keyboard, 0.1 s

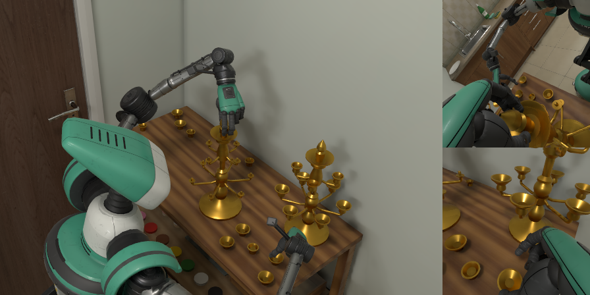R 219 1258 1155, -40 86 31, 58 -3 82, 38, tips 15 11 125, 15 83 125, 6 44 74, -10 40 66, -21 39 60. L 46 1003 1411, 1 100 0, -25 0 97, 28, tips 17 -24 124, 24 -68 125, 5 -67 125, -9 -40 61, -21 -40 55. Base. Camera 1336, 2 61 79, 100 -4 0

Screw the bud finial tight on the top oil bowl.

R> x1 L> d1 q12 x1
